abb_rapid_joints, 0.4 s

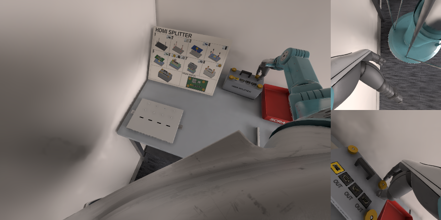R joints 16 53 21 48 41 -52 -3, 380 -750 950, 0 0 -100, 75 -66 0, 20, tips 15 23 125, 16 71 125, 6 44 74. L joints -34 12 -9 79 10 -49 6, -22 257 644, -71 0 -70, -70 3 71, 96, tips 15 12 123, 21 -106 124, 4 -106 125. Torso joints 437. Base. Head -26 57. Camera 94 -30 1480, 49 -23 -84, -43 -90 0
T_ROB_R: MoveAbsJ [16.4,52.6,21.0,48.0,41.3,-51.5,-3.4], vmax, fine, tool0;
T_ROB_R: g_MoveTo 19.7;
T_ROB_R: Set_thumb [14.9,22.5,124.7];
T_ROB_R: Set_index [15.5,70.8,125.1];
T_ROB_R: Set_middle [6.4,43.7,73.8];
T_ROB_L: MoveAbsJ [-34.0,12.2,-9.2,79.2,9.6,-49.3,6.5], vmax, fine, tool0;
T_ROB_L: g_MoveTo 96.0;
T_ROB_L: Set_thumb [15.1,12.0,123.1];
T_ROB_L: Set_index [21.2,-105.7,124.2];
T_ROB_L: Set_middle [4.1,-106.2,125.3];
Set_torso [437.3];
Set_base [0.0,0.0,0.0];
Set_head [-25.5,57.4];

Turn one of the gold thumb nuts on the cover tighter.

T_ROB_R: MoveAbsJ [16.4,52.6,21.0,48.0,41.2,-51.6,-3.3], vmax, fine, tool0;
T_ROB_R: g_MoveTo 8.9;
T_ROB_R: Set_thumb [15.0,31.0,124.3];
T_ROB_R: Set_index [14.8,64.1,125.2];
T_ROB_R: Set_middle [6.3,43.7,73.8];
Set_head [-25.4,57.4];
